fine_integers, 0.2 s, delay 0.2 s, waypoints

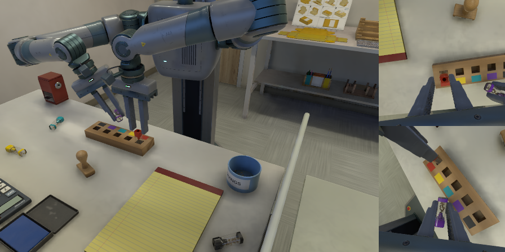R 463 -117 75, -12 40 -91, 55 -73 -40, 21. L 531 2 89, -1 -1 -100, -14 -99 1, 34. Base. Camera 1122 355 531, -80 -25 -54, -30 95 1
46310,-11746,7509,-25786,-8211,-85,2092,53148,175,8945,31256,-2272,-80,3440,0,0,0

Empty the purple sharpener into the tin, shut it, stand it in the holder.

49036,644,8639,-24960,-3959,1292,0,55716,9386,14465,30613,-3651,1161,3440,14,-40,-1
